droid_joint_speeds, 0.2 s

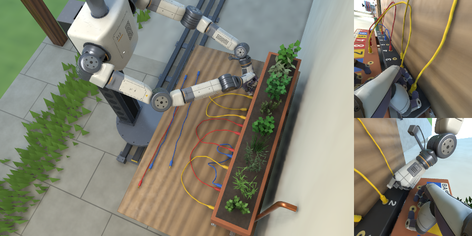R joints 56 -1 -54 46 53 -33 -73, 759 69 133, 71 -4 -70, 5 100 0, 15, tips 17 26 107, 17 68 108, 6 43 73, -10 40 66, -21 39 58. L joints 55 17 -59 38 89 -39 -117, 756 157 29, 68 10 -73, 8 98 21, 9, tips 20 -29 107, 19 -62 108, 6 -45 63, -10 -43 56, -22 -42 51. Torso joints 780. Base. Camera 746 -736 1422, -23 37 -90, 94 32 -10

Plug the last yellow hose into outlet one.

[0.00, 0.00, 0.00, 0.00, 0.00, 0.00, -0.01, 0.82, -0.001, 0.005, -0.005, 0.000, 0.000, 0.000, 0.000, 0.000, 0.000, 0.000, 0.000, 0.000, 0.001, -0.001, 0.009, -0.01, 0.00, 0.00, 0.01, -0.01, 0.02, 0.00, 0.82, -0.006, 0.005, -0.003, -0.002, -0.017, 0.000, 0.000, -0.002, 0.020, 0.000, 0.007, 0.021, 0.001, 0.004, 0.014, 0.000, 0.000, 0.000, 0.00]
